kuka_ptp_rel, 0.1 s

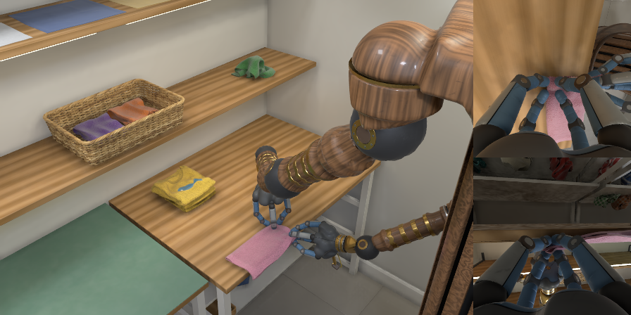R joints -44 -22 8 77 -113 -29 84, 520 -114 11, 94 14 -32, 12 73 68, 8, tips 0 -14 181, 14 -4 181, -3 13 180, -14 3 181. L joints -13 42 -55 38 41 -75 89, 624 -112 22, -14 0 -99, -70 -71 10, 24, tips 0 21 180, 21 0 180, 1 -23 179, -23 -1 180. Torso joints 580. Base. Camera -220 915 1196, 59 -59 -55, -72 -70 -3

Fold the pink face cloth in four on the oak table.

R: PTP_REL {A1 0.08, A2 -0.05, A3 -0.03, A4 0.14, A5 0.10, A6 0.07, A7 -0.14}
R: GRIP(0.3)
L: PTP_REL {A1 0.57, A2 0.41, A3 -2.23, A4 0.19, A5 1.59, A6 0.38, A7 0.61}
L: GRIP(12.7)
L: SET_thumb({thumb_x 0.0, thumb_y -1.3, thumb_z -0.8})
L: SET_index({index_x -2.2, index_y 0.0, index_z -0.8})
L: SET_middle({middle_x -0.8, middle_y 0.9, middle_z -0.8})
